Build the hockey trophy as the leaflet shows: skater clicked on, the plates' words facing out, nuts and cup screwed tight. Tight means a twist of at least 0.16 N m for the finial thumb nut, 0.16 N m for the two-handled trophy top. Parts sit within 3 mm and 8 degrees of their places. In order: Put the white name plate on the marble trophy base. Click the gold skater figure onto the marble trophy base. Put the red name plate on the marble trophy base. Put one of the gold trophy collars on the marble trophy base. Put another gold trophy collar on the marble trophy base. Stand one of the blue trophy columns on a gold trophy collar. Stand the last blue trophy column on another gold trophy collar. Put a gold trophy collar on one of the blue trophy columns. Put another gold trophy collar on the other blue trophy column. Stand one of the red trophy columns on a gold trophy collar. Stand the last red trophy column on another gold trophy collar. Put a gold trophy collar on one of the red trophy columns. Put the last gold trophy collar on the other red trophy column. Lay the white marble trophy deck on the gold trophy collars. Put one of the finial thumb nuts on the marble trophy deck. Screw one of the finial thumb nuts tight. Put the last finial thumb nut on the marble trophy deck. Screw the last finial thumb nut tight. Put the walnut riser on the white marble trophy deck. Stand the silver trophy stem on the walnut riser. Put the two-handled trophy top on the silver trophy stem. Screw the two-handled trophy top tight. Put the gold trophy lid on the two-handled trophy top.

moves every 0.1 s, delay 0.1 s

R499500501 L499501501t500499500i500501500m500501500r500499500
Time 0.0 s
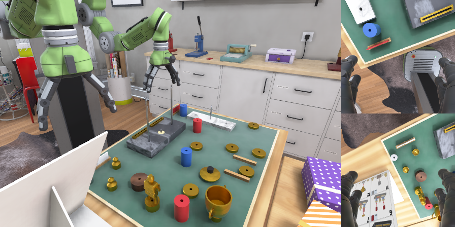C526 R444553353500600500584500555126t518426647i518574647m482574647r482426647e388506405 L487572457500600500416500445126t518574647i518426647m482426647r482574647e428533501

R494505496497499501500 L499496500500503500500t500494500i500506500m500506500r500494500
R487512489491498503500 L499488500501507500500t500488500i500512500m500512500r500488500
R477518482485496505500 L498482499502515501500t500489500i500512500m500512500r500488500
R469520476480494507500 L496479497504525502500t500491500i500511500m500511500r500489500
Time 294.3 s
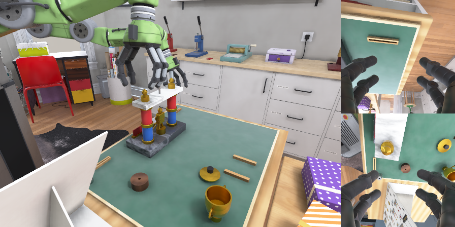C526 R476544376493598479593499464061t519462647i518539647m482538646r482461646e405500385 L506581471538590480547500588068t518542646i518458646m482458647r482542646e405518482

R495520443487478503500
R497534453489482502500
R498548466491487501500
R498558480494492500500
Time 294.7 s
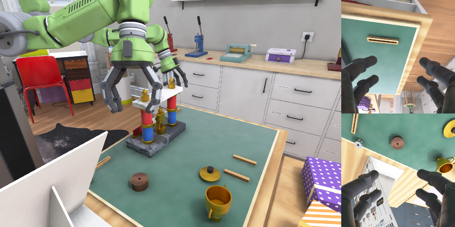C526 R475553352498592462600500496061t519462647i518539646m482538646r482461646e401516380 L506581471538590480547500588068t518542646i518458646m482458647r482542646e405518482

R498562492496496500500
R499562498
R499558500
R498545500
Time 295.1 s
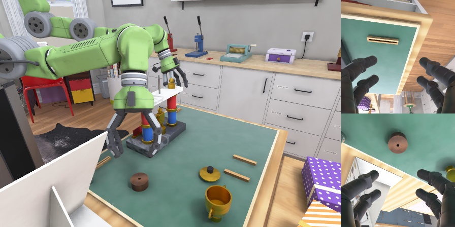C526 R475578346500590457600501503061t519462647i518539646m482538646r482461646e398528379 L506581471538590480547500588068t518542646i518458646m482458647r482542646e405518482

R498531500
R499517500
hold
hold
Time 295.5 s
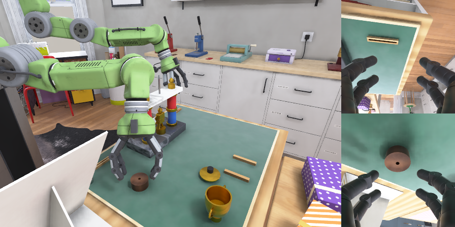C526 R475592346501590456600501504061t519462647i518539646m482538646r482461646e398532379 L506581471538590480547500588068t518542646i518458646m482458647r482542646e405518482

hold
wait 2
R499501501
hold
hold
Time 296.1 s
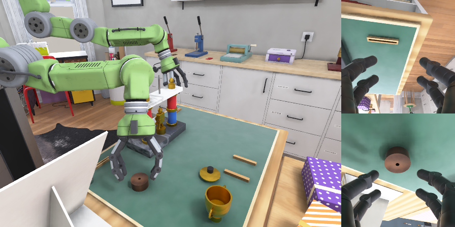C526 R475593347501590456600501504061t519462647i518539646m482538646r482461646e397532380 L506581471538590480547500588068t518542646i518458646m482458647r482542646e405518482

hold
R499505500500500499500e501495500 Le502494500
R499510500
R499512501
R499513501
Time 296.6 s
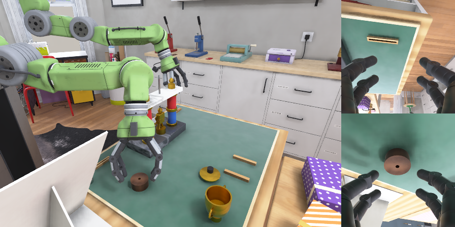C526 R475595347502590456600500504061t519462647i518539646m482538646r482461646e397531380 L506581471538590480547500588068t518542646i518458646m482458647r482542646e405517482

R499512500
R498511500
R499507500
hold
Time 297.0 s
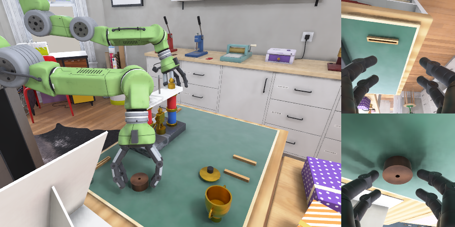C526 R475600347502590456600500504061t519462647i518539646m482538646r482461646e398533380 L506581471538590480547500588068t518542646i518458646m482458647r482542646e405517482

hold
hold
R498500500t500506500i500494500m500494500r500506500
Rt500511500i500489500m500489500r500511500
Rt500502500i500497500m500497500r500503500
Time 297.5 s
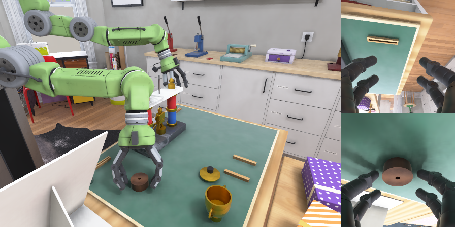C526 R475600347502590456600500504059t519463647i518538647m482538646r482462647e397533380 L506581471538590480547500588068t518542646i518458646m482458647r482542646e405517482

Rt500510498i500485497m500485497r500515497
Rt500501500i500499500m500497500r500503500
R499498500t499500500i500501500m500496500r500504500
R499489500500498500500t500509498i500488498m500492499r500508499
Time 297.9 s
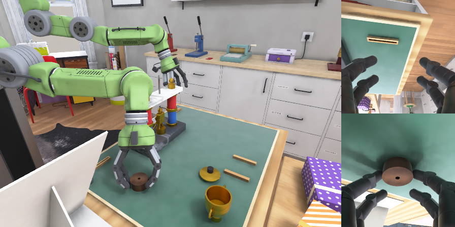C526 R475600347502590456600500504045t519469646i518530646m482525645r482474645e397533380 L506581471538590480547500588068t518542646i518458646m482458647r482542646e405517482

R499477501500495500500t500518495i500474492m500479493r500521493
R498462501500491500500t500522493i500469489m500475490r500526490
R498450500500487500500t500518494i500475491m500486494r500514494
R498443499500485500500t500517495i500477493m500498500r500502500
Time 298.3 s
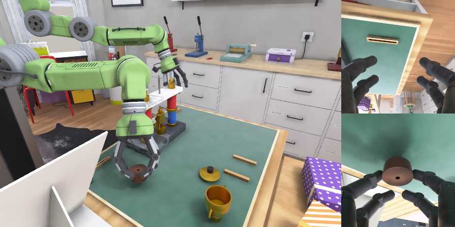C526 R475590347506590457599499512042t518471646i518528646m482509640r482491641e394531380 L506581471538590480547500588068t518542646i518458646m482458647r482542646e405517482

R498440500500484500500t500513497i500483496m500506504r500493504
R499439502500483501500t500510499i500487498m500510505r500490505
R499440504500481501500t500508499i500490498m500511504r500489504
R501442511500478501500t500506499i500492499m500510503r500491503
